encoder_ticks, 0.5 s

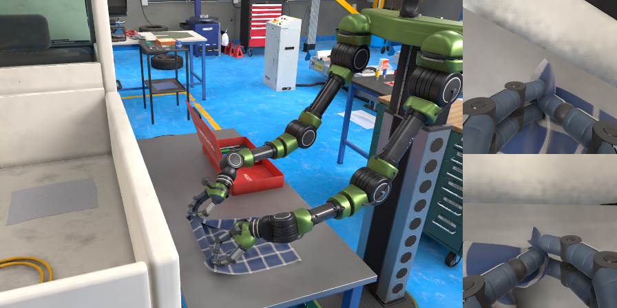R joints -12 32 57 44 -47 58, 814 -32 879, 78 0 -63, 6 -99 8, 0, tips 0 -5 141, 12 7 145, -12 6 145. L joints 8 28 60 69 -49 54, 817 229 881, 77 -2 -64, 22 -93 29, 0, tips 0 7 145, 12 -3 146, -12 -3 146. Torso joints 625. Base. Camera 1128 1123 1703, -33 -84 -44, -93 36 2
1912,2415,2694,2552,1518,2710,0,0,-5,141,12,7,145,-12,6,145,2140,2369,2727,2831,1488,2663,0,0,7,145,12,-3,146,-12,-3,146,625,0,0,2048

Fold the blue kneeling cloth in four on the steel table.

1921,2542,2380,2757,1646,2433,0,0,12,132,12,-8,137,-12,-9,136,2135,2492,2427,3026,1541,2389,0,0,-19,129,12,17,134,-12,17,135,625,0,0,2048
